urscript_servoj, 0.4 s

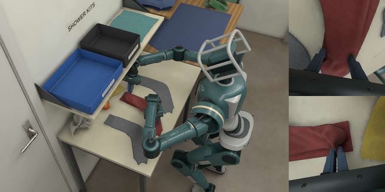R joints 84 5 -78 55 -90 81 -41, 573 43 817, 1 31 -95, 100 0 1, 5. L joints 86 56 -88 129 -92 90 -164, 345 197 799, -1 0 -100, -83 -55 1, 54. Torso joints 245. Base. Camera -55 1169 2255, 28 -59 -76, -91 -41 -1
servoj([1.4585, 0.0824, -1.3612, 0.9583, -1.5764, 1.4192, -0.7240]) # right
rq_move(244) # right
servoj([1.5015, 0.9842, -1.5427, 2.2475, -1.6084, 1.5770, -2.8623]) # left
rq_move(129) # left
set_torso([0.245])
set_base([0.000, 0.000, 0.0000])

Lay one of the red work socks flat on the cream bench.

servoj([1.4692, 0.0741, -1.3763, 0.9372, -1.6308, 1.3493, -0.7211]) # right
rq_move(242) # right
